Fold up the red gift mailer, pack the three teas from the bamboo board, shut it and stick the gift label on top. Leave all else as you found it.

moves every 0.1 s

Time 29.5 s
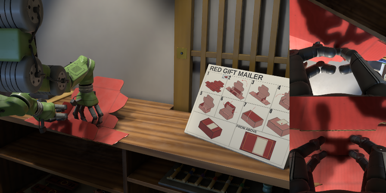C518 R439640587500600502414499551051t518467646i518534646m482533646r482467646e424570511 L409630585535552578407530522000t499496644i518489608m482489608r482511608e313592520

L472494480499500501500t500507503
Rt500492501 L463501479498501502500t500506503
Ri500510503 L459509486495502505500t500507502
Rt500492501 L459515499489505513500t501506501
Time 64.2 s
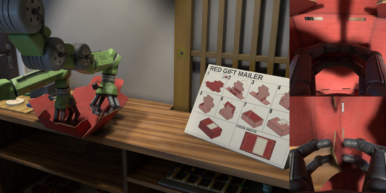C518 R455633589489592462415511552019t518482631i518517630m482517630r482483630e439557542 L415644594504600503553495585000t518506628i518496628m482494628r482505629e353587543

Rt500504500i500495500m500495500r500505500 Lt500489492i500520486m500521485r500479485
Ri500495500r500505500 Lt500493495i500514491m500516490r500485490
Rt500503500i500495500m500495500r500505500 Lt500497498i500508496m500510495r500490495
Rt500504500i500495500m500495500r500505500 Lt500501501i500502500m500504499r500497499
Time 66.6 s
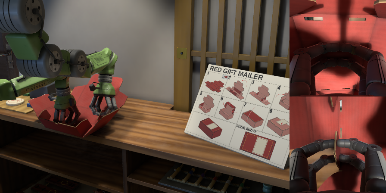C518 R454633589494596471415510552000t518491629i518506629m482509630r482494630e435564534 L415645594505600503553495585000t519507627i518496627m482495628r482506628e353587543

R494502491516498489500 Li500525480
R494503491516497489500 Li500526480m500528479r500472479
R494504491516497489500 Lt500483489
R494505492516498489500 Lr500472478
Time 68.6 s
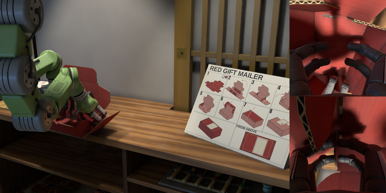C518 R449636582532587536415510552000t518491629i518506629m482506629r482492629e418589483 L412631592511599510531486594034t518526632i518475631m482476631r482524631e347587538

L492483500499474500500
L492484501499474500500t500499499
L491486502500474500500t500499499i500501500m500501500r500499500
Rm500489493r500517489 L490489502500473500500t500499499
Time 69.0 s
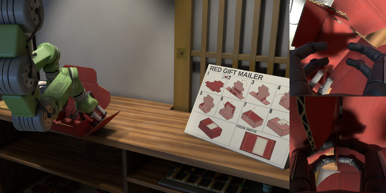C518 R449636582532588536415510552000t518491629i518506629m482506629r482492629e418589483 L408624593507599514493487599035t518526631i518474631m482474631r482526631e346584538

L489492503500473500500
L489494505500474500500
Re500499501 L489496507501474499500e500499501
L488499508501473499500
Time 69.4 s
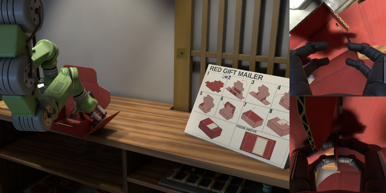C518 R449636582532588536415510552000t518491629i518506629m482506629r482492629e418589483 L404621595502599516455487588034t518525631i518475631m482475631r482525631e346582538

L488500508501473499500
L488501509502474499500
L488501509502474499500
L488501508501475500500
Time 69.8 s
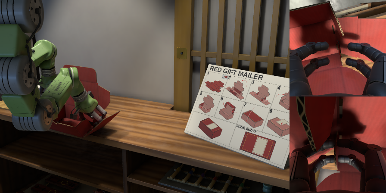C518 R449636582532588536415510552000t518491629i518506629m482506629r482492629e418589483 L398622599497598517424487563034t518525631i518475631m482475631r482525631e345581538

L492500506501484500500
Ri500483487m500490494
hold
L500499499500500500500
hold
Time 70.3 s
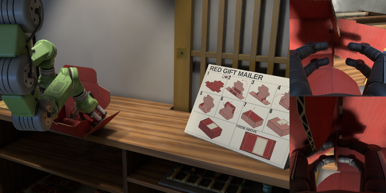C518 R449636582532587536415510552000t518491629i518506629m482506629r482492629e418589483 L396622601494598517415486551034t518525631i518475631m482475631r482525631e346580539

hold
L501510499t500498500i500503500m500502500r500498500
Rt500506497i500486490m500493497r500515491 L502520499500499500500t500499499i500502499m500502499r500498499
Rt500504498i500488491m500495498r500514492 L502523499t500497499i500506498m500506498r500495498
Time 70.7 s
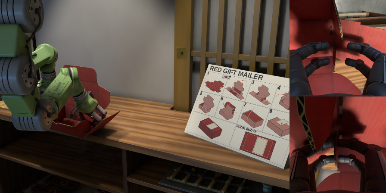C518 R449636582532587536415510552000t518491629i518506629m482506629r482492629e418589483 L397627600494598517415486551031t518524630i518477630m482477630r482523630e346581539

Rt500503498i500489492m500496499r500512493 L501522500t500501500i500501500m500501500r500499500
Ri500490493m500497500 L500521500t500498499i500503499m500503499r500497499
Rt500502499m500498500r500511495 L500519500t500499501i500501501m500501501r500499501
Ri500491494r500510495 L500511500t500495501i500504501m500504501r500496501
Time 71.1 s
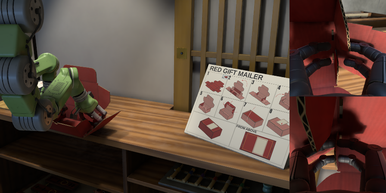C518 R449636582532587536415510552000t518491629i518506629m482507629r482492629e418589483 L397636601494598517415486551026t518522630i518480630m482480630r482520630e345584538

R499503499m500499499 Lt500495501i500504501m500504501
Rr500509495 Lt500495500i500505500m500505500r500496500
Ri500492495m500499500 Lt500496500i500505500m500505500r500495500
Rt500501500r500509496 Lt500497500i500505500m500505500r500495500
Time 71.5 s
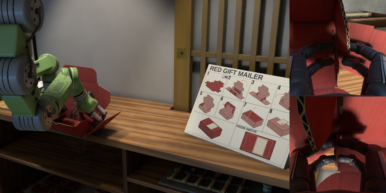C518 R449636582532588536415510552000t518491629i518507629m482507629r482492629e418589483 L398636601494598517415486551015t518516631i518486631m482485631r482515630e345584538

Lt500497500i500505500m500505500r500495500
Rr500508496 Lt500496500i500505500m500505500r500495500
Lt500496500i500505500m500505500r500495500
Rt500502499 Lt500496500i500505500m500505500r500495500
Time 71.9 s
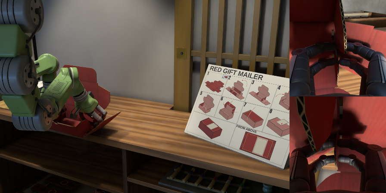C518 R449636582532588536415510552000t518490630i518506629m482507630r482492629e418589483 L398636601494598517415486551005t518512631i518491631m482491631r482510631e345584538

Lt500496500i500505500m500505500r500495500
Lt500495500m500500499r500499500
Lt500499499i500502499m500502499r500498499
Lt500498497i500505496m500506496r500495496
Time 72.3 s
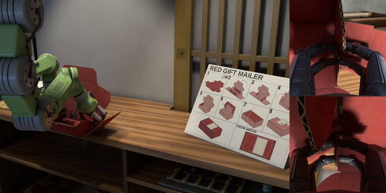C518 R449636582532588536415510552000t518491630i518506629m482507630r482492629e418589483 L398636601494598517415486551001t518510632i518493631m482492631r482508631e345584538

Lt500496496i500508494m500509495r500492495
Lt500495496i500509494m500509495r500491495
hold
Rr500508497
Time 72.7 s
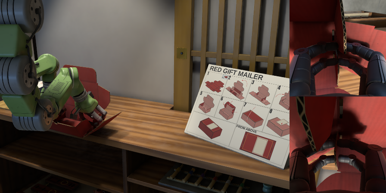C518 R449636582532588536415510552000t518491630i518507629m482507630r482492629e418589483 L398636601494598517415486551000t518510630i518494631m482493630r482508630e345584538

L500500499
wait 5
L500499499
hold
hold
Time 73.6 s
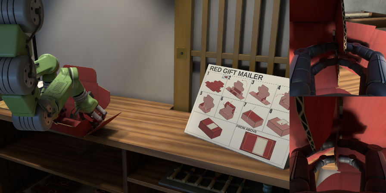C518 R449636582532588536415510552000t518490629i518507629m482507630r482492629e418589483 L398636600494598517415486551000t518510630i518494630m482493630r482508630e345584538

hold
Rt500501499i500494496r500506497
Ri500498499m500499500r500502499
R499502499t500499500i500501500m500501500r500499500 L500500499
R498501499m500502500 L500504500
R498500500t500498500i500502500m500502500r500498500 L500507500
R499498500t500497500i500503500m500503500r500498500 L500510500
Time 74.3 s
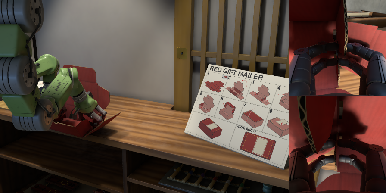C518 R448637582533588535415511552004t518489629i518508629m482509630r482489629e418589484 L398637601495598518415486551000t518510630i518494629m482493630r482508630e345584538

R499496499 L500514500
R495486495t500493500i500509500m500509500r500493500 L499516500
R491475489499500502500t500493501i500510501m500509501r500492501 L498516500t500496499i500507497
R493470486497500506500r500493501 L498516499
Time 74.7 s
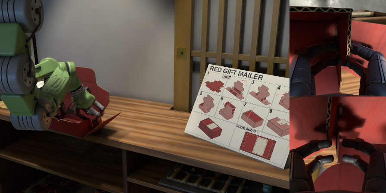C518 R446629578531589535415509551020t518481630i518517630m482517630r482483630e418588482 L399641602495598518415487550000t518510630i518495629m482493629r482508630e346585538

R498470485495500511500 L498515498
R505471486493499518500i500502501m500502500 Lt500495497m500507498
R511474486491499522500 L497509497
R521477484492499521500
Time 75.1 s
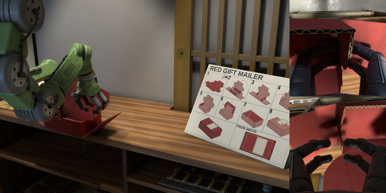C518 R448618572506596526414492550024t518480630i518520631m482520630r482481630e420582486 L399642602495598518415487550000t518511631i518495629m482493629r482508630e346585539

R530481480496499519500
R540487474500499515500
R547492471503500511500 L497507497
R551494469505500510500
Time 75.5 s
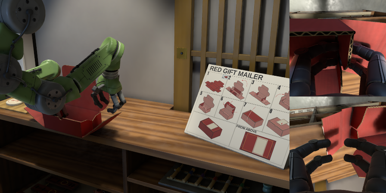C518 R466613561485595527417473549024t518480630i518520631m482520630r482481630e426577488 L399642602495598518415487550000t518511631i518495629m482493629r482508629e346586538

R548494471505500509500
R530496482503500505500
hold
R499499500
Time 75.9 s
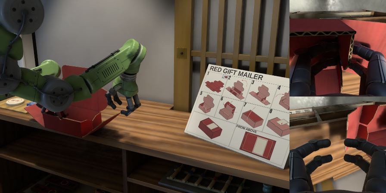C518 R477612555479593531419465548024t518480630i518520631m482520630r482481630e432574489 L399642602495598518415486550000t518511631i518495629m482493629r482508630e346586538

hold
hold
Li500505498m500506498
R499499499
